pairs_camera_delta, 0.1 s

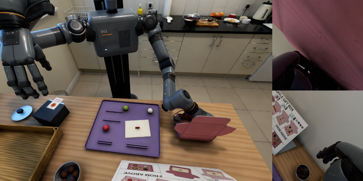R -277 -36 369, 1 69 73, 27 70 -66, 96, tips 17 -13 122, 29 106 123, 6 107 125, -18 107 121. L 337 201 608, 30 74 60, -83 -12 55, 14, tips 16 -25 124, 25 -67 125, 6 -44 69, -13 -41 60. Camera 1481, -1 -69 -73

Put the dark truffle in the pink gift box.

R: position x=+0 y=+0 z=+0 | L: position x=+2 y=+6 z=+6 rotation rx=-0.1 ry=+0.1 rz=+0.1 grip=-14 thumb thumb_x=+1 thumb_y=-2 thumb_z=+0 index index_x=+0 index_y=+2 index_z=-1 middle middle_x=+0 middle_y=+0 middle_z=+0 ring ring_x=+0 ring_y=+0 ring_z=+0
